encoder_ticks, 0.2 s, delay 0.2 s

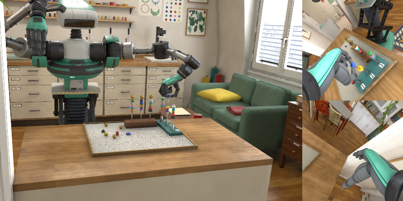R joints 111 41 -69 87 -107 96 -138, 575 -175 424, 0 0 -100, 100 0 0, 96, tips 15 -12 123, 21 106 124, 4 106 125, -13 107 122, -28 104 102. L joints 112 66 -115 65 135 -98 -109, 470 429 179, 0 0 -100, 28 96 -1, 6, tips 18 -31 106, 18 -61 108, 7 -45 65, -10 -42 57, -22 -41 52. Torso joints 287. Base. Camera 1923 -144 563, -92 30 -25, 30 95 5
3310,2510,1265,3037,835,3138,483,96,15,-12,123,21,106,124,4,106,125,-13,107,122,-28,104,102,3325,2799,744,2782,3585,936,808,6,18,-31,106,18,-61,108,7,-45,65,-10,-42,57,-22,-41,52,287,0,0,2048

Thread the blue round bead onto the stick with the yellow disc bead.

3310,2510,1265,3037,835,3138,483,96,15,-12,123,21,106,124,4,106,125,-13,107,122,-28,104,102,3322,2801,745,2783,3583,942,807,0,18,-33,105,19,-56,106,7,-45,65,-10,-42,57,-22,-41,52,287,0,0,2048
